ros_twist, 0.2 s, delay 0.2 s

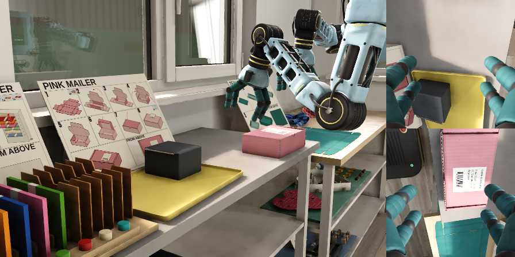R 348 -50 217, 14 -1 -99, 99 -5 14, 80, tips 19 -48 131, 19 48 132, -19 48 131, -19 -48 131. L 419 172 170, 31 -2 -95, -95 5 -31, 80, tips 19 48 131, 19 -48 131, -19 -48 131, -19 48 131. Base. Camera -133 1246 344, 55 -81 -19, -83 -57 0

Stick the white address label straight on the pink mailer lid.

finished: true
